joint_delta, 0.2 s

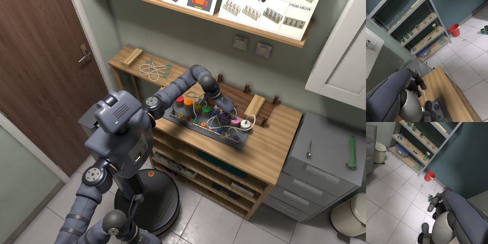R joints 95 76 -52 123 88 -100 45, 421 -325 1229, 0 0 -100, 100 0 0, 15, tips 17 26 106, 17 68 108, 6 43 74, -10 40 66, -21 39 59. L joints 95 76 -52 124 88 -99 45, 419 323 1229, 1 0 -100, -100 0 -1, 15, tips 17 -26 106, 17 -69 107, 7 -44 74, -10 -40 66, -21 -39 59. Torso joints 722. Base. Camera 607 -388 2204, -30 50 -81, 88 48 -3

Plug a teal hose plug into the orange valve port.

R498496497495496501498499t500500500i500500500m499500500r500500500l500500500 L498496497495496501498499t499500500i500500500m500500499r500500499l500500499 B487500500
